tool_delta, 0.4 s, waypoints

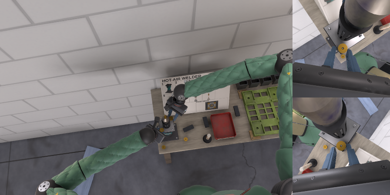R -8 1409 444, -26 90 -34, -79 0 62, 28. L -81 1409 358, 27 90 33, 78 0 -62, 28. Camera 1621, -11 92 37, 99 11 0

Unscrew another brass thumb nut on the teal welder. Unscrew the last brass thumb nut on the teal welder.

R504501501500500500500 L505501501500500500499
